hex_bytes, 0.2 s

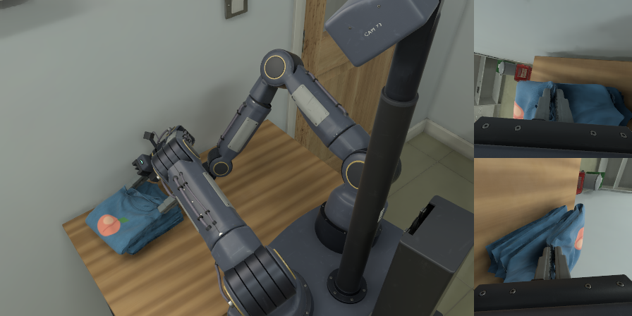R -241 1004 841, -76 59 -25, -44 -77 -47, 6. L -353 1008 935, -73 64 -23, 47 72 51, 8. Base. Camera 1105, -2 69 72, 100 2 0

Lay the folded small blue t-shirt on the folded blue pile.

8077FB80C800800800F47800800800800800800F23800800800
